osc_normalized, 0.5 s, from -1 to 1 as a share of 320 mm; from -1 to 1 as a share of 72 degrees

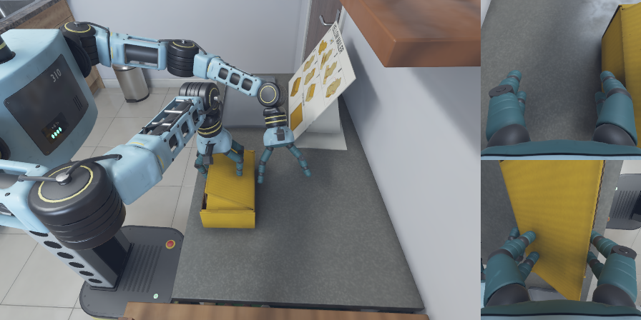R 480 8 965, 14 1 -99, -99 -3 -14, 72, tips 19 -44 131, 19 45 131, -19 46 131, -19 -44 131. L 644 31 922, 18 -63 -75, -98 -13 -12, 112, tips 19 66 131, 19 -66 132, -19 -66 131, -19 66 131. Base. Camera 586 -464 1494, -8 69 -72, 100 8 -4

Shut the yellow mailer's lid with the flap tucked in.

[-0.016, -0.002, -0.047, -0.004, 0.090, -0.001, -0.06, 0.000, 0.000, 0.000, 0.000, -0.003, 0.000, 0.000, 0.000, 0.000, 0.000, 0.003, -0.001, -0.001, 0.000, 0.001, 0.000, 0.000, 0.000, -1.00, 0.000, 0.000, 0.000, 0.000, 0.000, 0.000, 0.000, 0.000, 0.000, 0.000, 0.000, 0.000, 0.000, 0.000, 0.000]
